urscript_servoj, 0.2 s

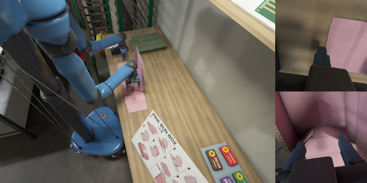R joints -25 -2 98 0 -95 -54, 391 -70 81, 0 0 -100, 98 -19 0, 76. L joints 15 7 80 0 -87 -26, 461 314 41, 0 -1 -100, -19 -98 1, 0. Torso joints 830. Base. Camera 148 -725 970, 23 54 -81, 91 -41 -1
servoj([-0.4372, -0.0381, 1.7046, -0.0028, -1.6641, -0.9397]) # right
rq_move(50) # right
servoj([0.2532, 0.1170, 1.3992, 0.0048, -1.5179, -0.4484]) # left
rq_move(255) # left
set_torso([0.830])
set_base([0.000, 0.000, 0.0000])

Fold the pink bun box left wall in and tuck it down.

servoj([-0.4378, -0.0394, 1.6846, -0.0008, -1.6466, -0.9415]) # right
rq_move(48) # right
servoj([0.2489, 0.1180, 1.3961, -0.0015, -1.5119, -0.4421]) # left
rq_move(254) # left
set_base([0.000, 0.000, -0.0002])
